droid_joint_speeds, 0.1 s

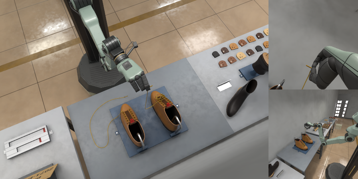R joints -14 53 114 6 -84 8, 754 222 413, 64 34 -69, 70 12 71, 0, tips 23 48 129, 25 64 131, 8 53 79, -14 50 71. Torso joints 460. Camera 1082 100 1236, -38 8 -92, 23 97 -2

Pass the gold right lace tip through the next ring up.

[-0.17, -0.49, 0.09, -0.32, 0.32, -0.13, 1.00, 0.000, 0.000, 0.000, 0.000, 0.000, 0.000, 0.000, 0.000, 0.000, 0.000, 0.000, 0.000, 0.000]
